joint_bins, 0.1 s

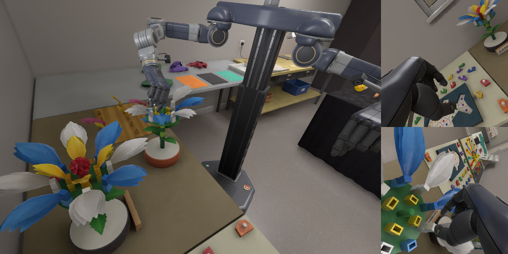R joints 52 90 -90 85 111 -53 -64, 564 -175 291, 33 -5 -94, 13 99 -1, 10, tips 15 29 124, 15 65 125, 7 43 74, -10 40 66, -21 39 59. L joints 87 82 -77 92 107 -51 -28, 522 379 366, 31 -15 -94, -84 41 -35, 19, tips 15 -23 125, 15 -71 126, 7 -44 75, -10 -40 66, -21 -39 59. Torso joints 680. Base. Camera 1002 255 625, -70 -43 -57, -57 82 9

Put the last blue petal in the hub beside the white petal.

128 129 129 128 129 127 129 29 128 127 128 128 130 128 128 128 128 128 128 128 128 128 128 128 128 128 128 128 128 128 50 128 128 128 128 128 128 128 128 128 128 128 128 128 128 128 128 128 128 128
